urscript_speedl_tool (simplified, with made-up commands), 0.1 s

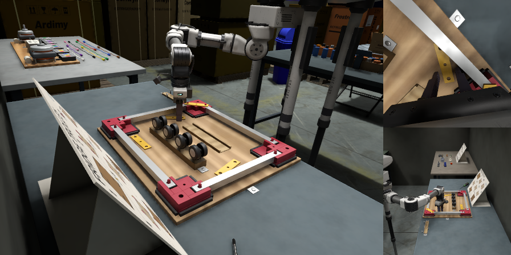R -30 408 910, -1 100 0, -6 0 100, 37. Base. Camera 420, 2 45 89, 100 -5 0

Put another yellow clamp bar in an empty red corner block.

speedl(in_tool([0.000, 0.000, 0.000, 0.00, 0.00, 0.00]), a=5)
rq_move(254)
set_base([0.000, 0.000, 0.00])
